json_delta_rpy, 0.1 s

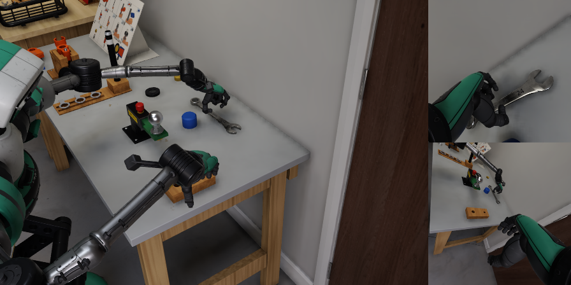R 540 -149 251, 4 13 -99, 34 93 14, 66, tips 15 6 125, 21 88 126, 4 88 126, -12 88 121, -27 87 109. L 696 481 31, -2 -2 -100, -89 -46 2, 22, tips 16 -21 106, 17 -73 108, 6 -44 74, -10 -40 66, -22 -39 60. Base. Camera 483 -895 946, 11 79 -61, 98 -18 -4

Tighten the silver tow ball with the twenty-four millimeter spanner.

{"left": {"position": {"x": -1.4, "y": 1.0, "z": -8.9}}}
